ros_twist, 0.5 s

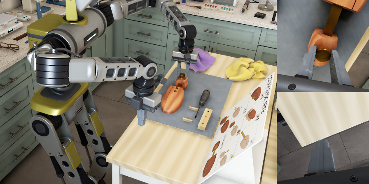R 400 -208 160, 0 0 -100, 97 -23 0, 0. L 419 302 80, 0 0 -100, -100 -10 0, 25. Base. Camera 684 -1082 876, -27 79 -55, 94 35 4

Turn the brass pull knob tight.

right_twist: {linear: {x: 0.000, y: 0.000, z: 0.000}, angular: {x: 0.00, y: 0.00, z: 0.00}}
right_gripper: {position: 0.000}
left_twist: {linear: {x: 0.000, y: 0.000, z: 0.000}, angular: {x: 0.00, y: 0.00, z: -2.10}}
left_gripper: {position: 0.021}
cmd_vel: {linear: {x: 0.000, y: 0.000}, angular: {z: 0.000}}
